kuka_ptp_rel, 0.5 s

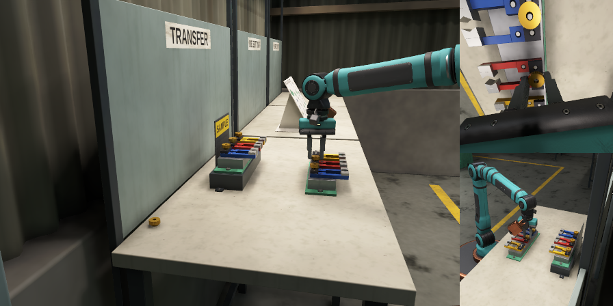R joints 47 -2 102 0 80 56, 453 -423 78, 0 0 -100, 97 -22 0, 27. Base. Camera 869 700 406, -11 -96 -26, -99 12 -2

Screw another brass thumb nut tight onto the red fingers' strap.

PTP_REL {A1 0.01, A2 -0.02, A3 0.03, A4 0.00, A5 -0.04, A6 33.45}
GRIP(0.4)
